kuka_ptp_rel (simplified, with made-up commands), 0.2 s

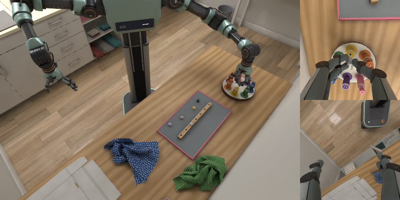R joints -19 111 112 -78 65 112, 415 -455 272, 0 0 -100, 0 100 0, 126, tips 0 -75 146, 12 74 147, -12 74 147. L joints 5 61 78 59 -85 26, 438 610 136, 7 4 -100, -81 -58 -8, 6, tips 0 13 145, 12 -12 147, -12 -9 146. Torso joints 808. Base. Camera 1172 -56 1056, -60 7 -80, 16 99 -3

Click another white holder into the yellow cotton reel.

R: PTP_REL {A1 0.06, A2 -0.07, A3 0.02, A4 -0.05, A5 0.08, A6 0.02}
L: PTP_REL {A1 -0.08, A2 -0.26, A3 -0.28, A4 -0.22, A5 0.28, A6 -0.21}
L: GRIP(0.0)
